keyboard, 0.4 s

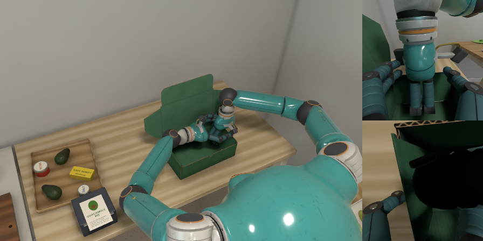R 199 999 982, 0 100 0, -88 0 -48, 24, tips 0 -22 128, 12 19 131, -12 19 128. L 187 909 973, 86 17 48, 47 12 -88, 85, tips 0 51 146, 12 -50 147, -12 -50 146. Base. Camera 1028, 2 67 74, 100 -3 0

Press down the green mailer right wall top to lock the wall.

R> x18 thumb 0 4 -1 index 0 -3 -1 middle 0 -3 -1 L> d3 f1 w2 x1
